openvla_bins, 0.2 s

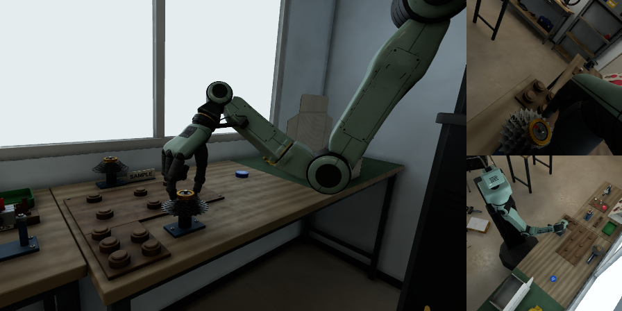R -118 85 640, -8 98 21, -61 11 -78, 37, tips 19 17 149, 19 95 150, 8 52 90, -13 48 79. Base. Camera 331, 6 -97 -23

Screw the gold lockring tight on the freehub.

128 128 128 128 128 128 76 128 130 128 129 125 128 128 128 128 128 128 128 128 128 128
